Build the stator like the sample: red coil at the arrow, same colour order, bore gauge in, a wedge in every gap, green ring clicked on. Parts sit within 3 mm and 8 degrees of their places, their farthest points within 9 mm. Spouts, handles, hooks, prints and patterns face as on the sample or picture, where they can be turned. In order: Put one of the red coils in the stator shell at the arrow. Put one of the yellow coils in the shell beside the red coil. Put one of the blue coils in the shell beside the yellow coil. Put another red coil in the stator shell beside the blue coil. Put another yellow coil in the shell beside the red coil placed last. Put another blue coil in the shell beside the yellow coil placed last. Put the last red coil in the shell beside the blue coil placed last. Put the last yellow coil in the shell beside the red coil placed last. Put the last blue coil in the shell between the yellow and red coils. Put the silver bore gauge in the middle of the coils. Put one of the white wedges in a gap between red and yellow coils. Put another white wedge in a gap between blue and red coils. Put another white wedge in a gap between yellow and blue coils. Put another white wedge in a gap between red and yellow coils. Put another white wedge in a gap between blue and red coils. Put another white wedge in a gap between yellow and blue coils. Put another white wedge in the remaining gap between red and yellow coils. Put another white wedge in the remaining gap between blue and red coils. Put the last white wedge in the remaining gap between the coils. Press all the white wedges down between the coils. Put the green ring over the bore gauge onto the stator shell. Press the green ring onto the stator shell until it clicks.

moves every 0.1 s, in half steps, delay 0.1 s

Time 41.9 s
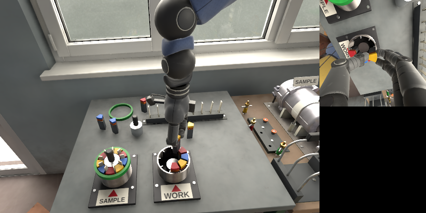C539 R509618352499600502525498597015t500480676i515518678m485518678e594479392

R500540498e494524500
R500538498
R500528498
R500518498
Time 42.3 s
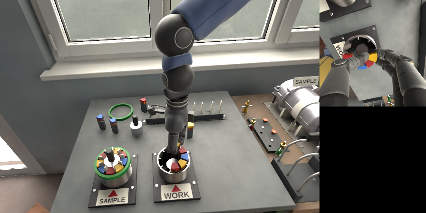C539 R509627352499600502525498597015t500480676i515518678m485518678e592484392

R500506498
R500498496
hold
hold
Rt500507498i500494498m500494498
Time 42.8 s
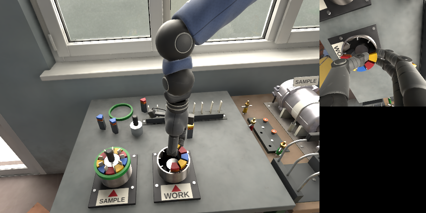C539 R509628352499600503525498597015t500480676i515518678m485518678e592485392

Rt500499500i500499500m500499500
Rt500498500i500502500m500501500
R498494498t500500499i500501500
R498482498t500499500i500502500m500502500
R498466498t500498500i500502500m500503500
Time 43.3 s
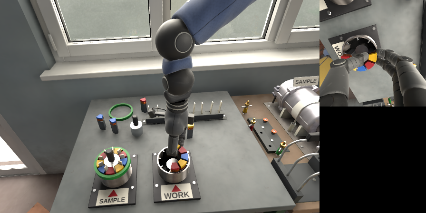C539 R509626352499600503525498597019t500478676i515520678m485520678e592484392

R494448500500506500500t500494500i500506500m500506500
R488440504500514500500t500496500
R472454513500528500500
R457478522500544500500
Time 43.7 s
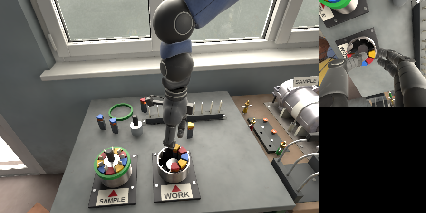C539 R506616354498600503536498593029t500473676i515525678m485525678e593478392

R441492530500560500500
R433498537500572500500
R429498537498576502500
R429496537500576502500
